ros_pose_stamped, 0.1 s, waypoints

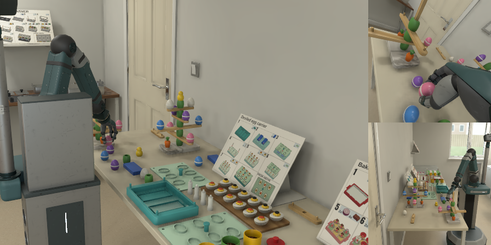R 358 -334 91, 7 4 -100, 55 -83 0, 32, tips 15 23 124, 21 71 125, 4 71 125. Base. Camera -1539 286 745, 84 -47 -27, -48 -88 3
pose: {position: {x: 0.3583, y: -0.3344, z: 0.0912}, orientation: {x: -0.957, y: -0.288, z: -0.037, w: 0.009}}
gripper: {position: 0.0324}
thumb: {thumb_x: 0.0151, thumb_y: 0.0234, thumb_z: 0.1242}
index: {index_x: 0.0210, index_y: 0.0705, index_z: 0.1253}
middle: {middle_x: 0.0043, middle_y: 0.0711, middle_z: 0.1250}
base: {forward: 0.0000, left: 0.0000, turn_left: 0.000}

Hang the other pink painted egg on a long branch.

pose: {position: {x: 0.4199, y: -0.2866, z: 0.1136}, orientation: {x: -0.931, y: -0.364, z: -0.040, w: 0.015}}
gripper: {position: 0.0179}
thumb: {thumb_x: 0.0160, thumb_y: 0.0363, thumb_z: 0.1212}
index: {index_x: 0.0211, index_y: 0.0620, index_z: 0.1236}
middle: {middle_x: 0.0044, middle_y: 0.0671, middle_z: 0.1238}
base: {forward: -0.0010, left: 0.0000, turn_left: 0.000}
